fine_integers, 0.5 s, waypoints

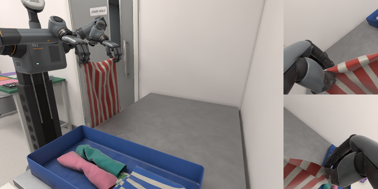R 555 -76 1168, 21 0 -98, 98 1 21, 0, tips 17 43 121, 24 56 125, 6 55 123, -13 51 121. L 557 159 1146, 21 0 -98, -98 -1 -21, 0, tips 17 -45 120, 25 -58 124, 6 -57 124, -13 -53 121. Base. Camera 1187 -625 1260, -46 83 -32, 87 48 0
55491,-7596,116780,20964,21186,2273,0,1698,4345,12116,2432,5626,12452,560,5530,12322,-1296,5137,12065,55690,15945,114625,-21218,21009,-2216,0,1737,-4459,12047,2450,-5800,12403,560,-5724,12356,-1314,-5350,12128,0,0,0

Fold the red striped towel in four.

54237,-7605,109230,21408,21655,1370,0,1917,5904,11419,2333,4327,11925,560,5124,12129,-1305,5130,12067,54423,16011,106693,-21649,21506,-1342,0,1948,-5763,11453,2350,-4596,11905,560,-5266,12134,-1331,-5342,12130,7,0,-2
